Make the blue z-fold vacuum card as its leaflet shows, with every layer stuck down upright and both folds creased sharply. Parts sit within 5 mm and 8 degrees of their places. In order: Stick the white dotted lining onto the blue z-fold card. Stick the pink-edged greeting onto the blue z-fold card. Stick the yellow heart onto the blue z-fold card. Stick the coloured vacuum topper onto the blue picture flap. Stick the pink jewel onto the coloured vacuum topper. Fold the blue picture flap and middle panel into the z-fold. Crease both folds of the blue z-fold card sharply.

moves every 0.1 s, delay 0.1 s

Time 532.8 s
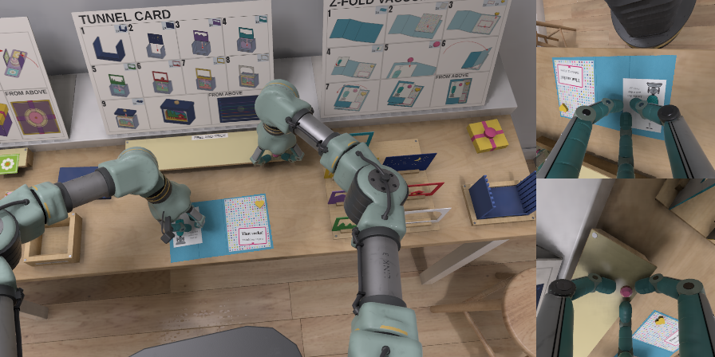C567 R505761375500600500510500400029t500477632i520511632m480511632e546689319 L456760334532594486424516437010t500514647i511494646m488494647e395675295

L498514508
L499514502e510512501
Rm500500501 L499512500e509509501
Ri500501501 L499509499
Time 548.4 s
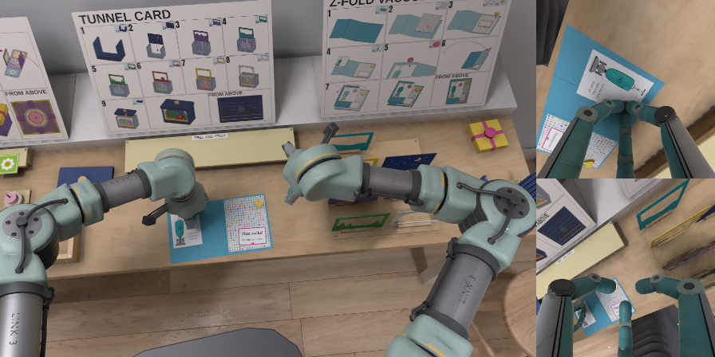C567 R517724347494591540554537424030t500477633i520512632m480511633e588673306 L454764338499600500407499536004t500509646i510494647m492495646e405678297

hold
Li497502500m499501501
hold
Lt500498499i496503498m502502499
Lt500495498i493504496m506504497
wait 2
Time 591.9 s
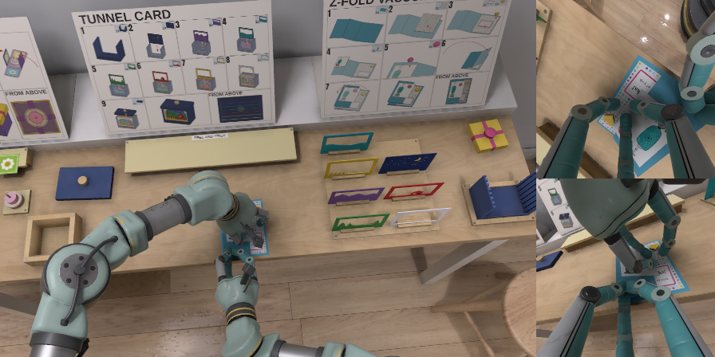C567 R479761313481542589568571481000t500495646i505504645m489503648e552709242 L490764331531595506467516407016t500516645i515491647m486492646e426680283

hold
Lm482495506
hold
Lt500523507
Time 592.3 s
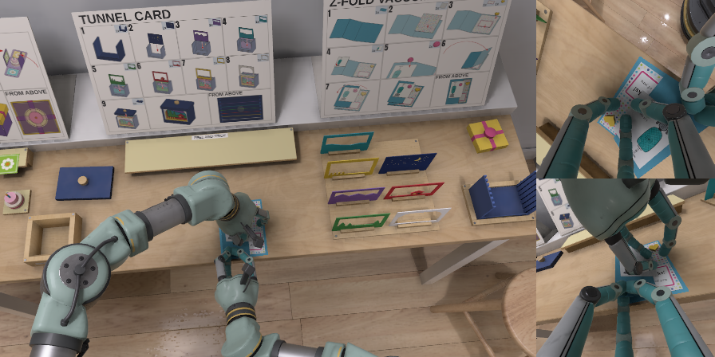C567 R479760313481542589568571481000t500495646i505504645m489502648e552708242 L490764331531595506467516407019t500518645i515491647m484491646e426680283

Lm483495505
Lt500522507
Lt500521507
L494515496t500520506
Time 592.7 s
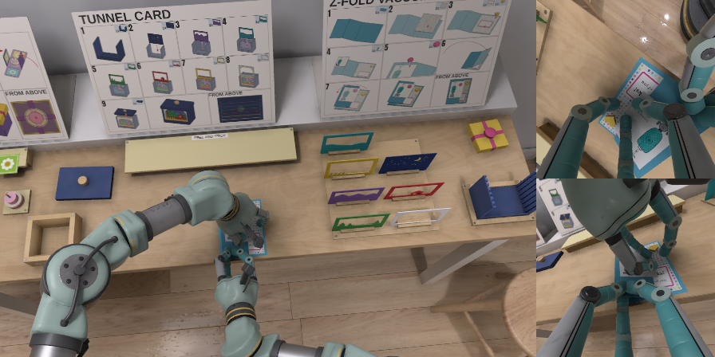C567 R479760313481541589568571481000t500495646i505504645m488501648e552708242 L490763331531595505467516407020t500519646i515491647m484491647e426680283

L496510497t500519506m484495505
L498505498t500518506
L499499498m485496504
L500495498t500515504m487497503
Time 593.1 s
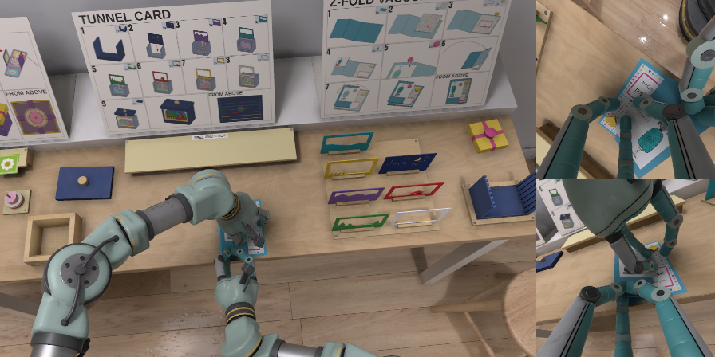C567 R479760313481541589568571481000t500495646i505504645m488501648e552708242 L491763331530595505467515407024t500521648i515491647m481489649e427680283

L499490498t500512503m490498502e503493501
L497486498t500506501m493499501e500489501
L495483498t500501500m499501500
L497484498t500491498m509503498
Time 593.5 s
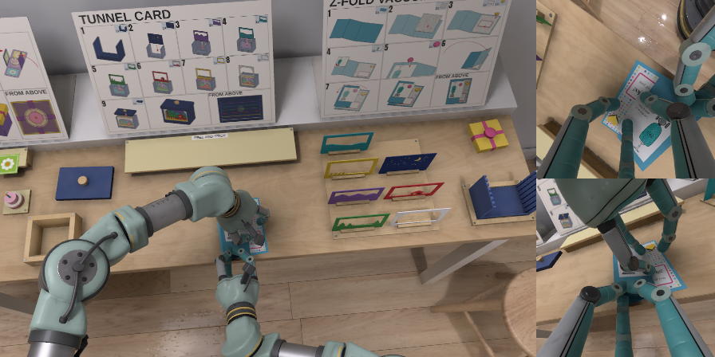C567 R480761314482542589568571481000t500496646i505504645m489502648e552708242 L490759331529596504466514407038t500532651i515491647m472487650e426675283

L497488498t500487496m512504496
Lt500488496m511503497
Lt500492497
hold
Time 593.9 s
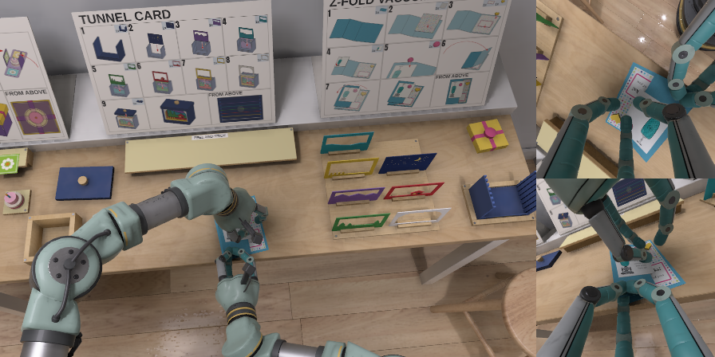C567 R479761313482542589568571481000t500496646i505504645m489502648e552708242 L489757331529596504466515407021t500519647i515491647m484491647e424673283

hold
hold
hold
hold
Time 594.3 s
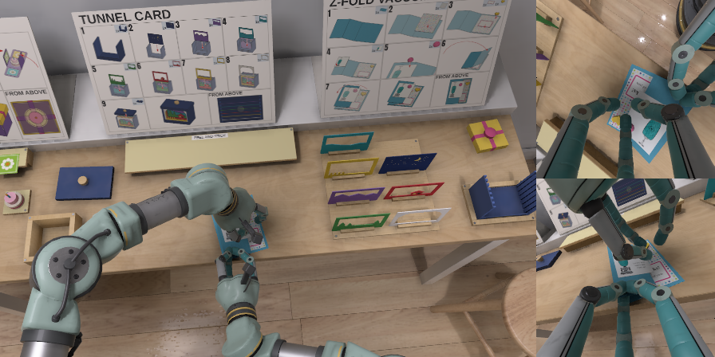C567 R479761313482542589568571481000t500496646i505504645m490502648e552708242 L489757331529596504466514407019t500517647i515491647m485491647e424673283

hold
hold
hold
hold
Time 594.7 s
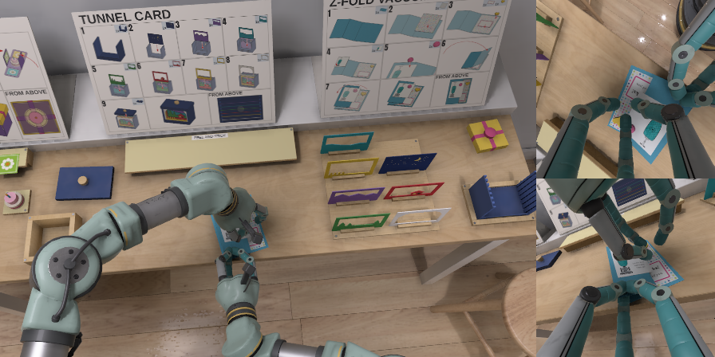C567 R479761313482542589568571481000t500495646i506504645m490502648e552708242 L489757331529596504466514407019t500517647i515491647m485491647e424673283

hold
hold
hold
hold
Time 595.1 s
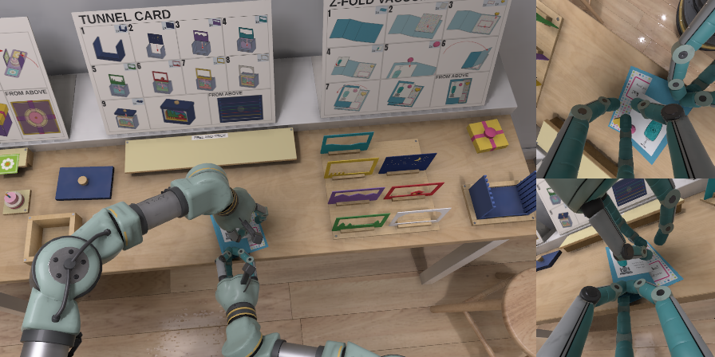C567 R479761313482542589568571481000t500495646i506504645m490502648e552708242 L489757331529596504466514407019t500517647i515491647m485491647e424673283

hold
hold
hold
hold
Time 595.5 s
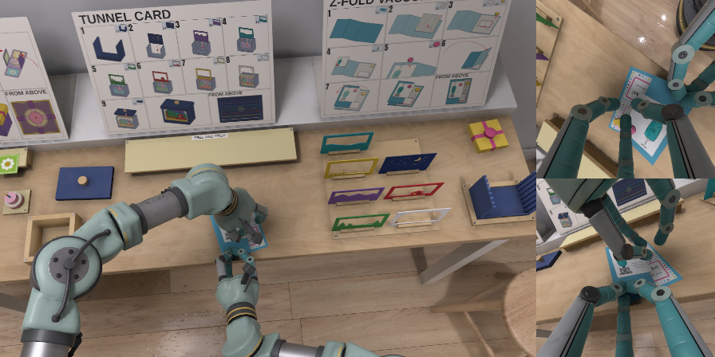C567 R479761313482542589568571481000t500495646i506504645m490502648e552708242 L489757331529596504466514407019t500517647i515491647m485491647e424673283

hold
hold
hold
hold
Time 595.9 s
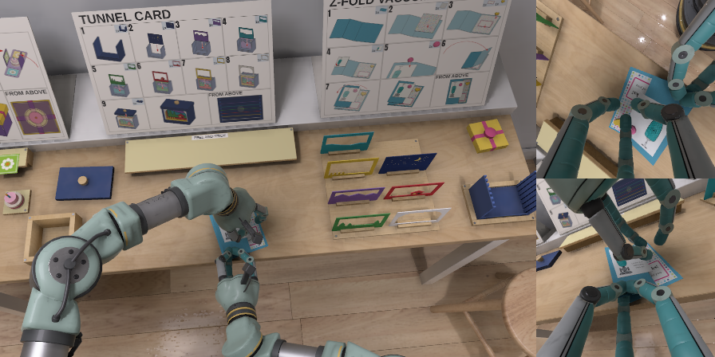C567 R479761313482542589568571481000t500495646i506504645m490502648e552708242 L489757331529596504466514407019t500517647i515491647m485491647e424673283

hold
hold
hold
hold
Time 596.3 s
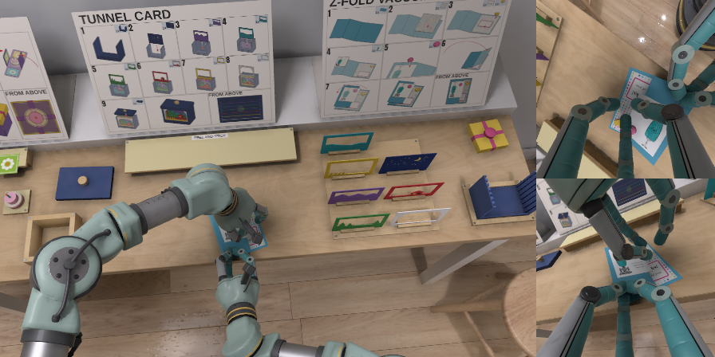C567 R479761313482542589568571481000t500495646i506504645m490502648e552708242 L489757331529596504466514407019t500517647i515491647m485491647e424673283

hold
hold
hold
hold
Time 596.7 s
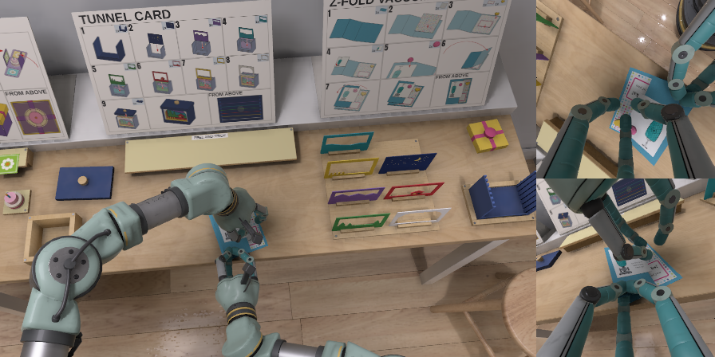C567 R479761313482542589568571481000t500495646i506504645m490502648e552708242 L489757331529596504466514407019t500517647i515491647m485491647e424673283

hold
hold
hold
hold
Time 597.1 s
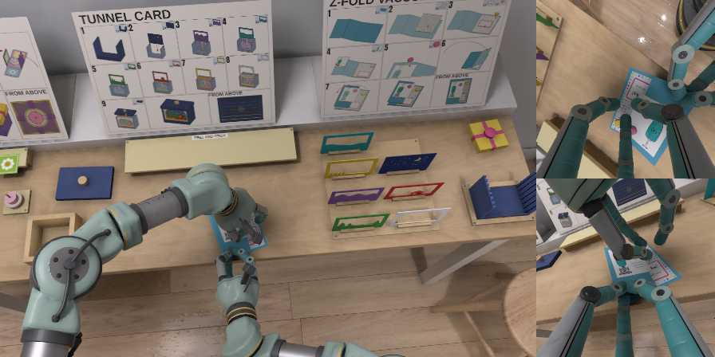C567 R479761313482542589568571481000t500495646i506504645m490502648e552708242 L489757331529596504466514407019t500517647i515491647m485491647e424673283

hold
hold
hold
hold
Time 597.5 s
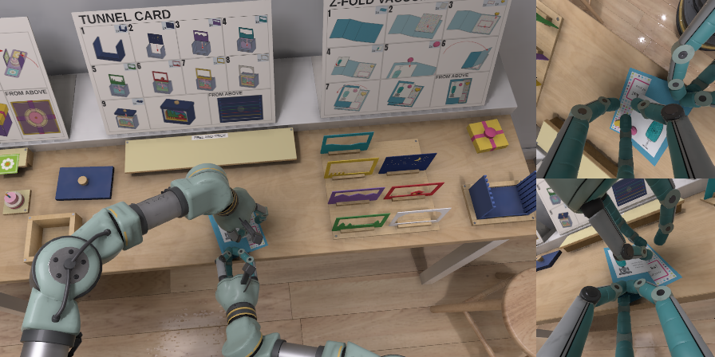C567 R479761313482542589568571481000t500495646i506504645m490502648e552708242 L489757331529596504466514407019t500517647i515491647m485491647e424673283

hold
hold
hold
hold
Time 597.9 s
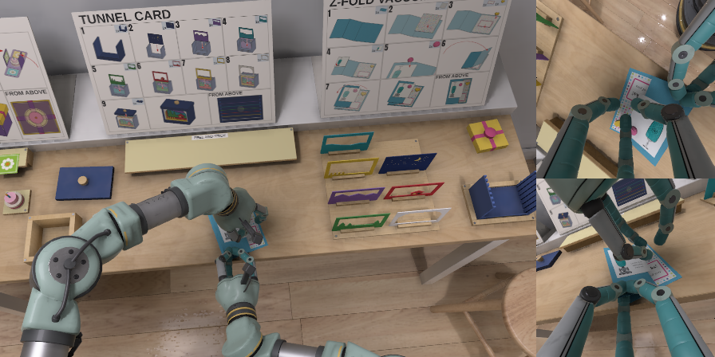C567 R479761313482542589568571481000t500495646i506504645m490502648e552708242 L489757331529596504466514407019t500517647i515491647m485491647e424673283

hold
hold
hold
hold
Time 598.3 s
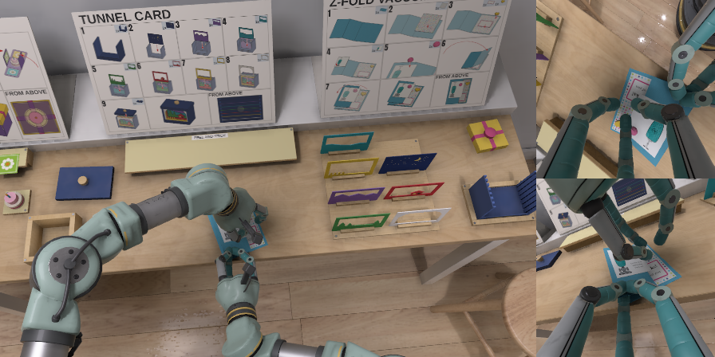C567 R479761313482542589568571481000t500495646i506504645m490502648e552708242 L489757331529596504466514407019t500517647i515491647m485491647e424673283

hold
R500500499 L493500499500495501500
R500502499 L486501500500491502500
R500503499 L481503500500488503500
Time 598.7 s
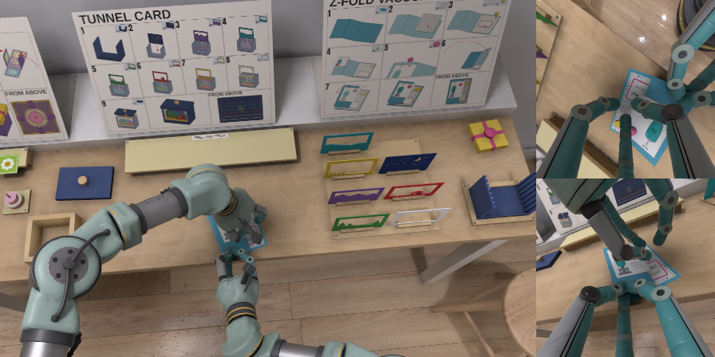C567 R479761313482542589568571481000t500495646i506504646m490502648e552708242 L488757331528596505469514406019t500517647i515491647m485491647e424673283

R500503498 L481505500500489503500
L486508499499492502500
L493510499
R501500499 L498511498
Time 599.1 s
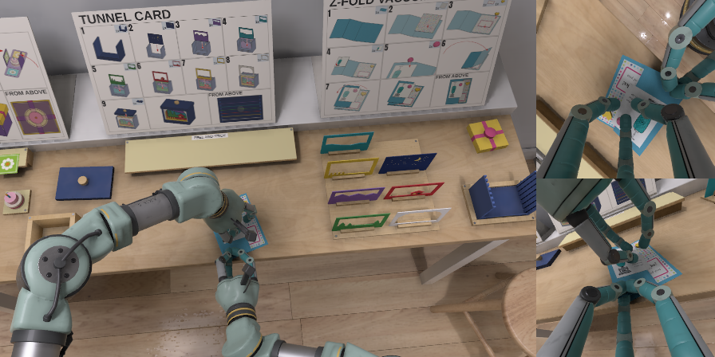C567 R479762313482542589568571481000t500495646i506503646m490503648e552709242 L482760332525597507480513403019t500517647i515491647m485491647e421672283

L500511498
hold
L500503498
L499502498m499500500
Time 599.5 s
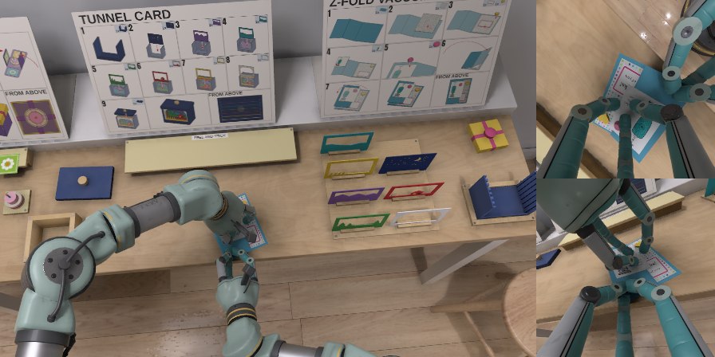C567 R479762313482542589568571481000t500495646i506503646m490502648e552709242 L482762332525596508480513403016t500515645i515491647m486491647e421674283

Lt500504502
Lt500505502
Lt500506502
Lt500506502
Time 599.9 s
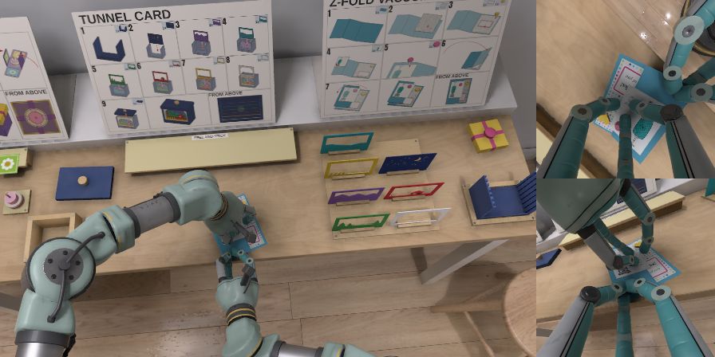C567 R479762313481542589568571481000t500495646i506503646m490502647e552709242 L482763332525596507480513403017t500515645i515491647m485491646e421675283

Lt500506503
Lt500506503
hold
Lt500507503
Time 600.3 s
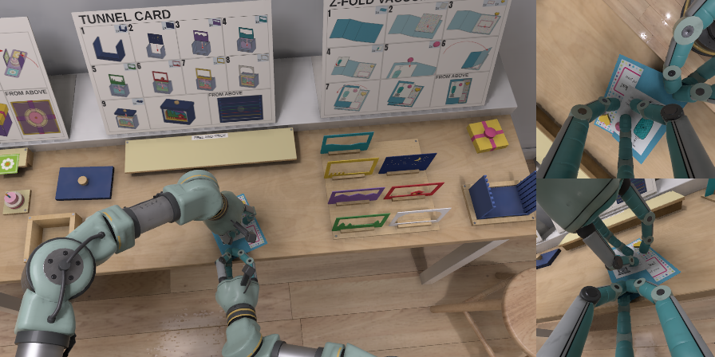C567 R479762313482542589568571481000t500495646i506503646m490502647e552709242 L482762332525597507480513403018t500516646i515491647m485491647e422675283

hold
hold
hold
hold
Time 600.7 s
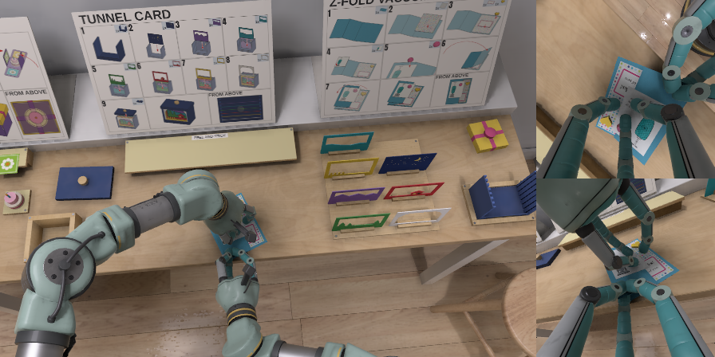C567 R479763313482542589568571481000t500495646i507503646m490503647e552709242 L482762332525597507480513403018t500517646i515491647m485491647e421675283

Lt500507503
hold
Lt500507502
Lt500506502
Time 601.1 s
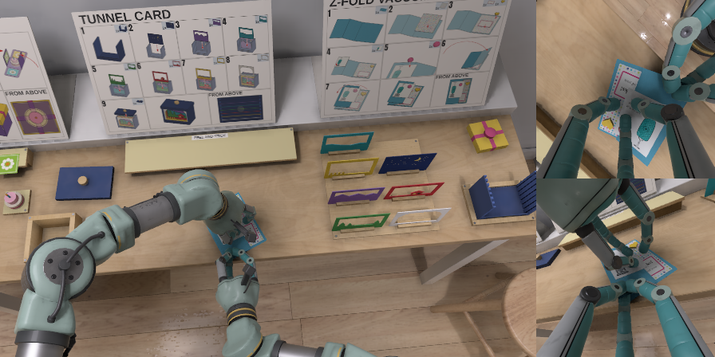C567 R479762313482542589568571481000t500495646i507503646m491503647e552709242 L482762332525596507480513403019t500518647i515491647m485491647e421675283

hold
hold
hold
hold
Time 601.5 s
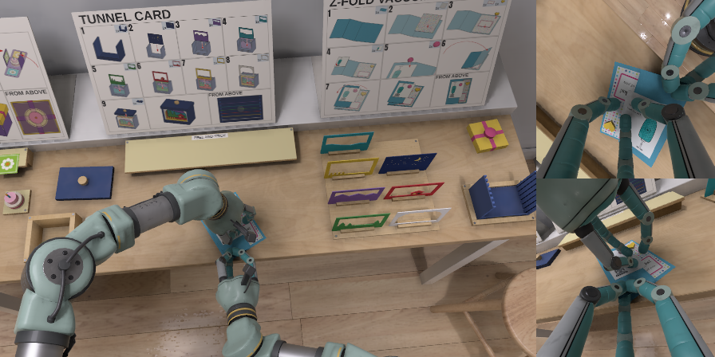C567 R479762313482542589568571481000t500495646i507503646m491503647e552709242 L482762332525597507480512403019t500518647i515491647m485491647e421675283

hold
hold
Lt500505502
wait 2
Lt500504502
